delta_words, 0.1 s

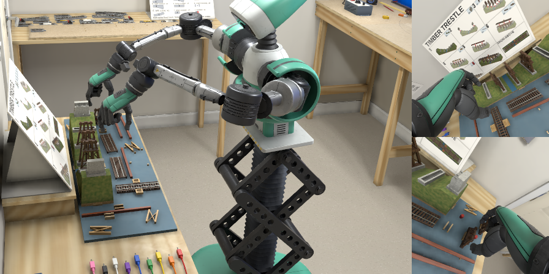R -352 880 1961, 0 100 0, -96 0 -27, 37, tips 15 11 124, 15 83 125, 7 44 74, -10 40 66, -22 39 60. L -234 775 1548, -1 100 2, 96 0 29, 39, tips 15 -10 125, 15 -83 125, 6 -44 74, -10 -40 66, -21 -39 60. Base. Camera 981, 3 46 89, 100 -6 0

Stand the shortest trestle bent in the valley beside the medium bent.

R right 1 down 1 tipaway 0 close 1t500500500i500500500m500500500r500500500l500500500 L right 44 up 4 near 54 tipright 1 open 1t500500500i500500500m500500500r500500499l500500500 B500500500
